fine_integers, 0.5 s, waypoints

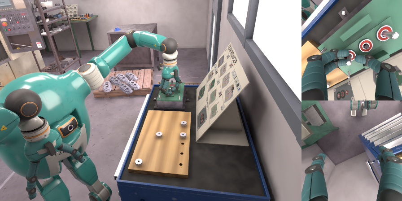R 367 -150 1073, 0 0 -100, 0 100 0, 126, tips 0 -75 146, 12 74 147, -12 74 147. L 363 464 1026, 0 -1 -100, 25 97 -1, 11, tips 0 15 129, 12 -13 130, -12 -14 130. Base. Camera 842 -281 1534, -54 66 -52, 80 59 -8
36672,-14976,107344,0,31391,8,12610,0,-7490,14558,1152,7365,14673,-1151,7365,14673,36279,46428,102578,3888,31146,-94,1134,0,1489,12911,1151,-1337,13025,-1152,-1373,13028,0,0,0

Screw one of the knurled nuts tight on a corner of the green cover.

36705,-14939,107333,-2,31394,4,12610,0,-7487,14560,1151,7360,14675,-1152,7360,14675,36220,46458,107966,3895,31177,-96,879,0,1371,12974,1152,-1229,13069,-1151,-1267,13070,4,2,-1
